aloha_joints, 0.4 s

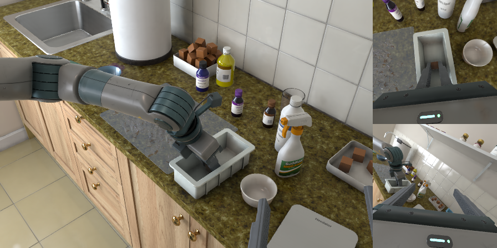R joints 6 29 39 130 -96 72 -48, 545 -391 1071, 84 53 -7, 51 -75 42, 128. L joints 66 6 -77 88 -140 91 73, 686 -76 813, 45 -2 -89, -4 -100 0, 23. Torso joints 660. Camera 203 -507 1476, 52 56 -64, 73 -68 0
[1.157, 0.101, -1.348, 1.534, -2.445, 1.592, 1.277, 0.18, 0.110, 0.513, 0.677, 2.265, -1.681, 1.252, -0.832, 1.00, 0.660]

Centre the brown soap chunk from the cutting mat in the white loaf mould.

[1.156, 0.100, -1.348, 1.530, -2.446, 1.588, 1.276, 0.27, 0.111, 0.513, 0.677, 2.264, -1.681, 1.252, -0.833, 1.00, 0.660]
